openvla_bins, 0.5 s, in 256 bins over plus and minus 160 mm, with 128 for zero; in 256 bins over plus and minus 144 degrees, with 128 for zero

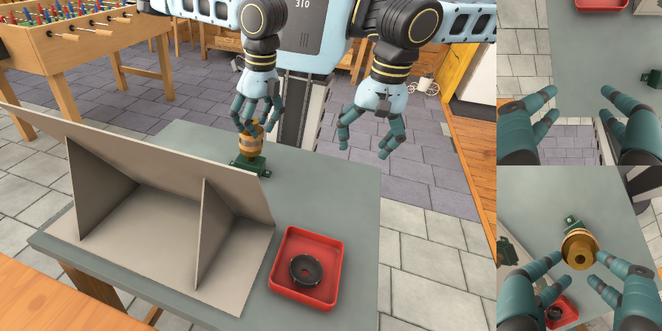R 19 -87 615, -3 77 63, 80 -36 48, 43, tips 18 -30 131, 19 30 131, -19 19 129, -19 -18 129. L 231 -44 551, -3 78 62, -93 -25 27, 56, tips 19 36 131, 19 -37 131, -19 -36 131, -19 37 131. Base. Camera 458, 3 -78 -63

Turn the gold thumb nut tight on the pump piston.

126 101 110 128 128 128 147 128 120 128 128 135 128 128 140 129 128 115 129 128 128 128 128 128 128 130 128 128 128 128 128 128 128 128 128 128 128 128 128 128 128
